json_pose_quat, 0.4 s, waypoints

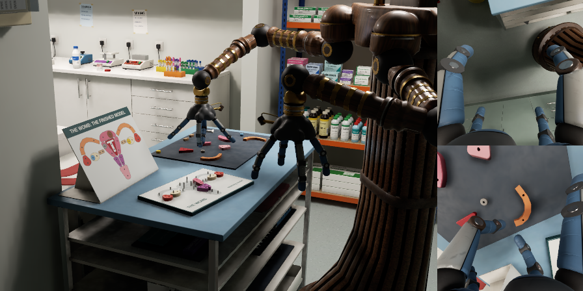R 623 -428 87, 0 0 -100, 33 94 0, 34, tips 0 -27 179, 143 0 160, 0 27 179, -146 0 158. L 479 431 234, 0 0 -100, -2 -100 0, 195, tips 0 110 179, 110 0 179, 0 -110 179, -110 0 179. Base. Camera 963 1904 774, -17 -94 -29, -98 17 1
{"right": {"position": [0.623, -0.428, 0.087], "rotation": [0.001, -0.166, -0.986, -0.002], "gripper": 0.034, "thumb": [0.000, -0.027, 0.179], "index": [0.143, 0.000, 0.160], "middle": [0.000, 0.027, 0.179], "ring": [-0.146, 0.000, 0.158]}, "left": {"position": [0.479, 0.431, 0.234], "rotation": [0.000, -1.000, 0.008, 0.000], "gripper": 0.195, "thumb": [0.000, 0.110, 0.179], "index": [0.110, 0.000, 0.179], "middle": [0.000, -0.110, 0.179], "ring": [-0.110, 0.000, 0.179]}, "base": [0.000, 0.000, 0.000]}

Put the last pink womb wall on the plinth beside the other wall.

{"right": {"position": [0.598, -0.572, 0.085], "rotation": [0.002, 0.042, -0.999, -0.001], "thumb": [0.000, -0.026, 0.179], "index": [0.147, 0.000, 0.157]}, "left": {"position": [0.479, 0.430, 0.234]}}
